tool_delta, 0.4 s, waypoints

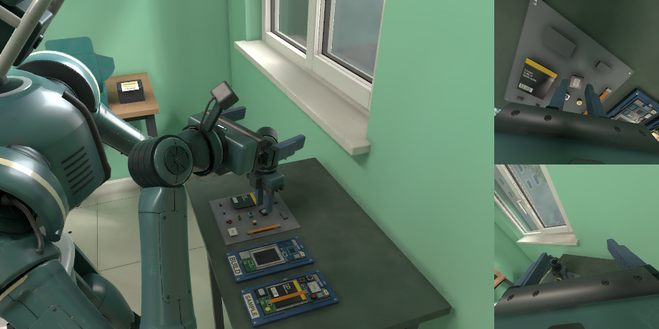R 23 287 574, 64 16 75, 74 12 -66, 110. L 30 721 942, -3 100 -3, 60 0 -80, 33. Base. Camera 757, -1 53 85, 100 3 0

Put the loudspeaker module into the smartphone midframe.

R500500500 L501499512500500500500
